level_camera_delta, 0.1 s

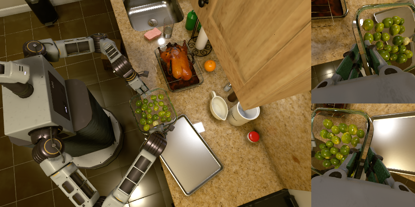R 56 971 214, 16 87 47, 35 40 -85, 18. L -30 972 418, 45 87 -20, 34 -38 -86, 18. Camera 1134, 3 94 34, 100 -3 0

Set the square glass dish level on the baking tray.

R535506459499498499482 L528506459499497499482
